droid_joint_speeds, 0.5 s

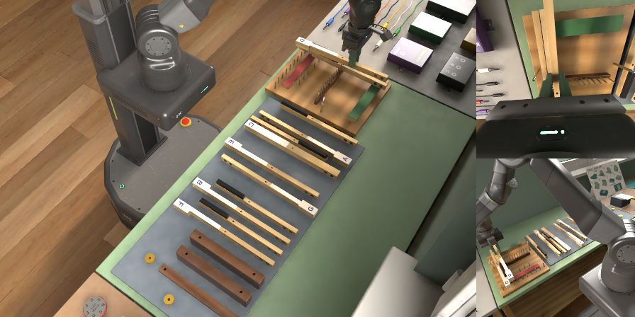R joints -45 50 71 -3 56 46, 530 365 105, 6 -1 -100, 2 -100 1, 12. Torso joints 405. Base. Camera 918 -766 1258, -33 45 -83, 81 59 -1

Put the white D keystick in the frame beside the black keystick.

[0.00, 0.03, 0.01, 0.00, -0.04, 0.00, 1.00, 0.000, 0.000, 0.000, 0.000]
